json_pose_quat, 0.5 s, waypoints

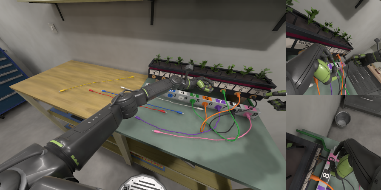R 569 -540 145, 52 42 -75, -14 -82 -56, 9, tips 17 30 106, 18 65 108, 6 43 74, -9 40 65, -22 39 59. L 578 -286 177, -36 -91 -21, -93 37 -1, 9, tips 18 -30 106, 18 -63 107, 6 -44 74, -10 -40 66, -21 -39 60. Base. Camera 104 12 503, 72 15 -68, 20 -98 0
{"right": {"position": [0.569, -0.540, 0.145], "rotation": [0.264, -0.923, 0.142, -0.240], "gripper": 0.009, "thumb": [0.017, 0.030, 0.106], "index": [0.018, 0.065, 0.108], "middle": [0.006, 0.043, 0.074], "ring": [-0.009, 0.040, 0.065], "little": [-0.022, 0.039, 0.059]}, "left": {"position": [0.578, -0.286, 0.177], "rotation": [0.519, 0.434, -0.646, 0.354], "gripper": 0.009, "thumb": [0.018, -0.030, 0.106], "index": [0.018, -0.063, 0.107], "middle": [0.006, -0.044, 0.074], "ring": [-0.010, -0.040, 0.066], "little": [-0.021, -0.039, 0.060]}, "base": [0.000, 0.000, 0.000]}

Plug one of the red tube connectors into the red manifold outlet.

{"right": {"position": [0.571, -0.540, 0.145], "rotation": [0.264, -0.924, 0.141, -0.238], "index": [0.017, 0.064, 0.108], "ring": [-0.010, 0.040, 0.065]}, "left": {"position": [0.579, -0.286, 0.176], "thumb": [0.018, -0.030, 0.107], "middle": [0.006, -0.043, 0.074], "little": [-0.021, -0.039, 0.059]}}
